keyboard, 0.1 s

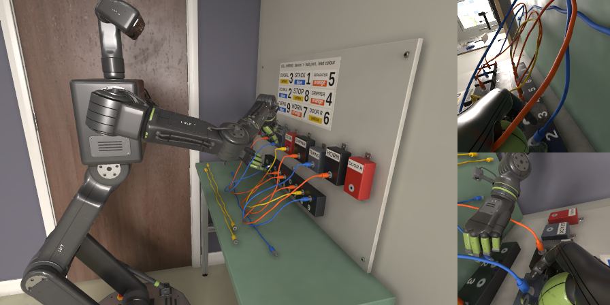R 204 262 1072, 53 84 15, -26 -1 96, 11, tips 15 28 124, 16 65 125, 6 43 74, -10 41 66, -21 39 60. L 175 408 1126, 91 41 5, -6 1 100, 15, tips 15 -26 124, 15 -68 126, 6 -44 74, -10 -40 66, -21 -39 60. Base. Camera 497, 1 29 96, 100 -2 0

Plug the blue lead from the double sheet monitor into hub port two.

R> x1 L> d1 f1 w1 e1 l2
